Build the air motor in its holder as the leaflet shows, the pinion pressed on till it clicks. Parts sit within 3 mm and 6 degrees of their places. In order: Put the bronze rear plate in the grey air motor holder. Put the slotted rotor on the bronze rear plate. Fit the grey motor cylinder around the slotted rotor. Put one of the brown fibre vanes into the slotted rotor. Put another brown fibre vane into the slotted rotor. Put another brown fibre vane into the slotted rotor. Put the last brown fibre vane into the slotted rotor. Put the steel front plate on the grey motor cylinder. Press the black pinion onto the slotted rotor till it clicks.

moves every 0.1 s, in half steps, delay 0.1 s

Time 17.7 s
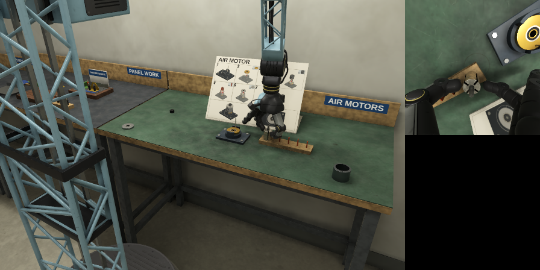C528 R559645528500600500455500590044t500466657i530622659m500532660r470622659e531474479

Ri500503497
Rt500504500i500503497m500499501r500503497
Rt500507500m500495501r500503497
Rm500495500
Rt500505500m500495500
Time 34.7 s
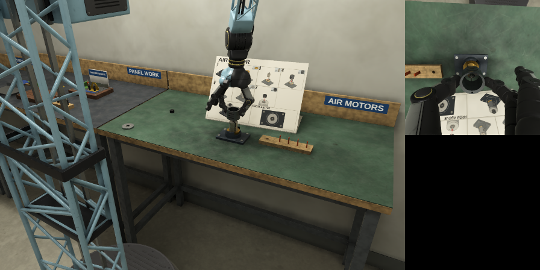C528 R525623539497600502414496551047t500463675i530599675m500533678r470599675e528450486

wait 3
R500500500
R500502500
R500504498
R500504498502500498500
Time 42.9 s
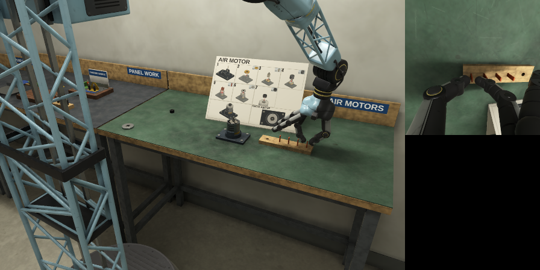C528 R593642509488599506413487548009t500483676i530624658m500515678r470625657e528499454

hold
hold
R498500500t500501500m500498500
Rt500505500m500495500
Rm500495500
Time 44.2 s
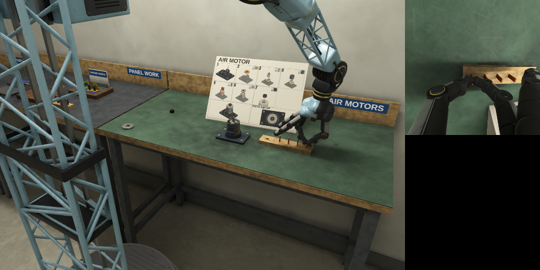C528 R593643509489599506413487548000t500488675i530613667m500509678r470618663e528499455

R498468502500498500500i500498501r500492506
R484448507500490500500r500492505
R465436517500482500500i500501499r500492505
R443436528500476500500r500493504e505430484
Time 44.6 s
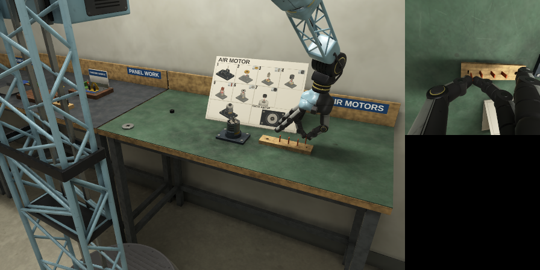C528 R591635510489599506411487543000t500489675i530604673m500509678r470607670e529493453

R425444538500472502500r500493504
R415452543500470502500
R408460547500470502500e500442504
R406466549500470502500r500497501
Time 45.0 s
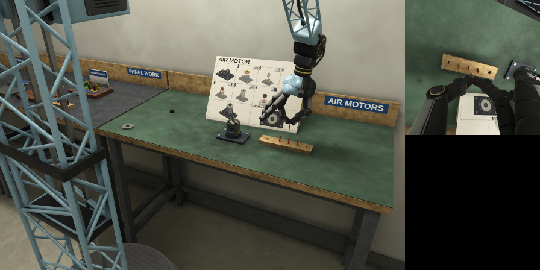C528 R574623518488599503404488524000t500489675i530603673m500509678r470600674e529476451

R406470547500470502500
R406476547500472502500r500497501e501460526
R402480549500472502500r500497501e501468528
R402484549500470502500e501470534
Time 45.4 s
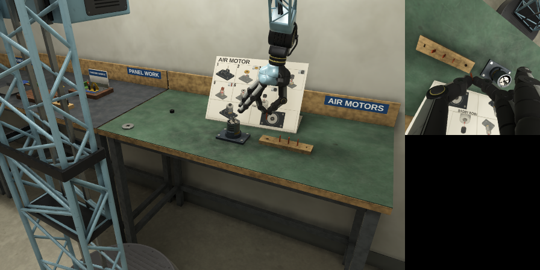C528 R554617528488599500401488502000t500489675i530603673m500509678r470597675e529465455

R404488547500470502500e501474538
R411496543500474502500
R421502539500476502500
R437510532500480502500
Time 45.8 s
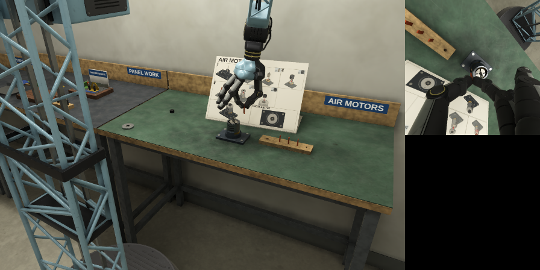C528 R534615538488599498403488481000t500489675i530603673m500509678r470595676e530459464

R451518524500486502500e503512528
R472522513500492502500e504520514
R490522506500496500500e504520508
R498514502e502510502
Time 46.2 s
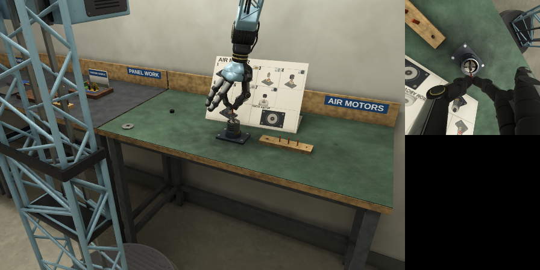C528 R525619542488599496405487472000t500489675i530603673m500509678r470595676e530460471

Re500502500
hold
hold
hold
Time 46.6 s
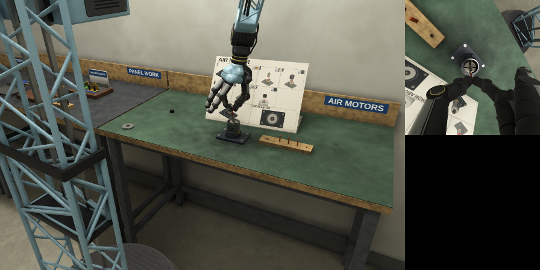C528 R524620542488599496405487472000t500489675i530603673m500509678r470595676e530462472

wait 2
R500502500
R500506500
R500510500
R500512500500498500500
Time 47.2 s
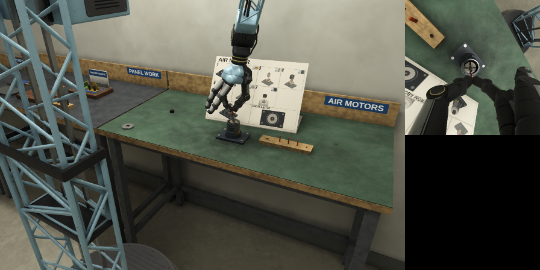C528 R525621542488599496405487472000t500489675i530603673m500509678r470595676e530462472

R500512500500498498500
R500510502
R500510502
R500510500
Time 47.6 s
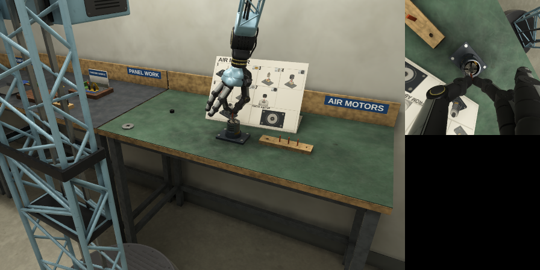C528 R525624542489599496405488471000t500489675i530603673m500509678r470595676e531464474

R500510500
R500510500
R500510500
R500510500
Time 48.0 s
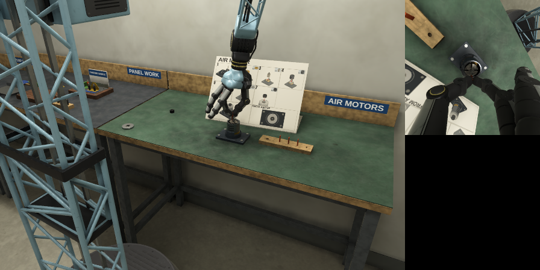C528 R525626542489599496405488471000t500489675i530603673m500509678r470595676e531466474

R500508500
hold
hold
hold
Rt500507497i500502499m500488495
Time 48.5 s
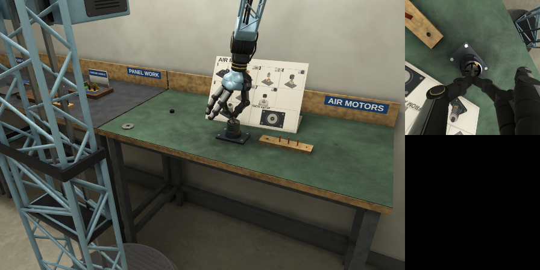C528 R525628542489599496405488471000t500489675i530603673m500509678r470595676e531467475

R500502500t500501500i500501500m500499500
R500500500t500499500m500501500
hold
R498496500t500499499i500499501m500500499
R498492500t500499499i500500501m500501499r500502499
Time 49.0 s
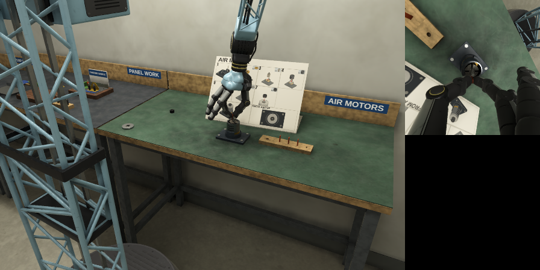C528 R525628542489599496405488471001t500487676i530604673m500511678r470595676e531467475

R500480500t500496500i500502499m500504500r500504498e498486490
R504466498500502500500t500496500i500502499m500504500e499480484
R516462491500508500500t500498500i500509494r500508496
R537464481500516500500t500499500m500501500r500517491
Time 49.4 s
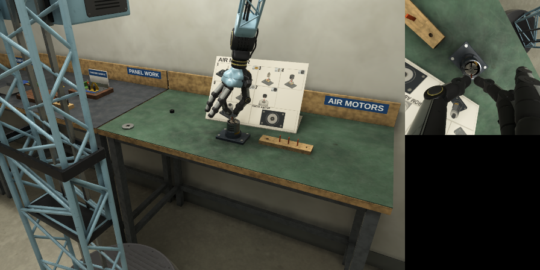C528 R525623542489599496405488471007t500484675i530603673m500514678r470598675e531464473

R563478468500524502500i500514490r500520488
R585490459500530502500i500511492r500515489e498510446
R596502451500534500500i500515488e498524442
R600508449500536500500r500505496e498530448
